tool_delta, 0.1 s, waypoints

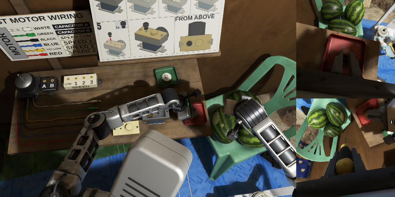R 312 832 344, 15 88 44, -97 4 25, 29. L 203 1050 412, 57 82 5, 10 0 -100, 14. Base. Camera 1860, 0 91 41, 100 0 0

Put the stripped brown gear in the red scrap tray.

R499501500500500500490 L500501499501500499516 B500500500
